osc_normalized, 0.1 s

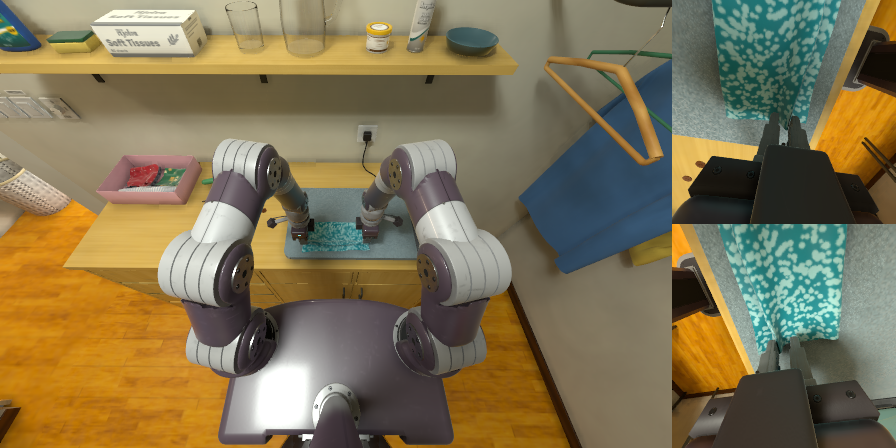R 420 -112 946, 0 0 -100, 100 0 0, 19. L 412 119 947, 0 0 -100, -100 0 0, 16. Base. Head 0 57. Camera 13 0 1674, 54 0 -84, 0 -100 0

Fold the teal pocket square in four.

[-0.020, 0.000, 0.000, 0.001, 0.004, 0.011, 0.13, -0.021, 0.000, 0.001, 0.000, 0.000, 0.000, 0.13, 0.000, 0.000, 0.000, 0.000, 0.000]
